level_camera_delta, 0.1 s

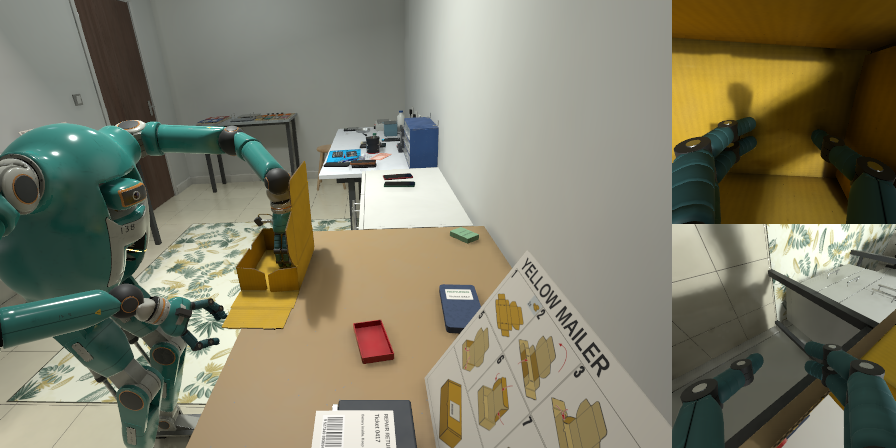R -344 601 790, 57 69 45, 6 -57 82, 45, tips 0 -31 146, 12 30 147, -12 31 147. L -185 538 1034, -1 100 -1, 10 1 99, 60, tips 0 39 146, 12 -39 147, -12 -38 147. Base. Camera 1357, -3 39 92, 100 7 0

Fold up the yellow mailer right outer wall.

R516504499494506484501t500500500i500501500m500500500 L500514503501500501508t500504501i500501500m500492501 B500500500
